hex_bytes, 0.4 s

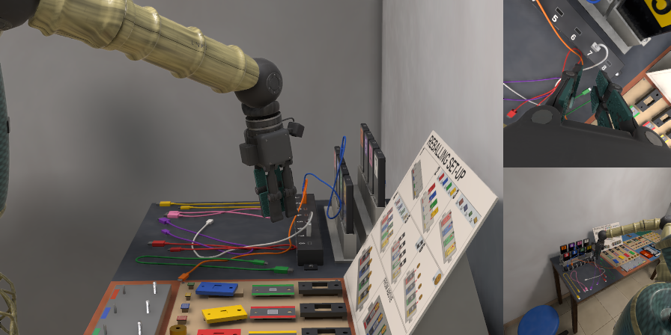R 37 424 1457, 14 99 7, 42 0 -91, 26. Base. Camera 521, -1 23 97, 100 3 0

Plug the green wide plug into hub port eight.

7B28AA7F084869D499C4F800800800
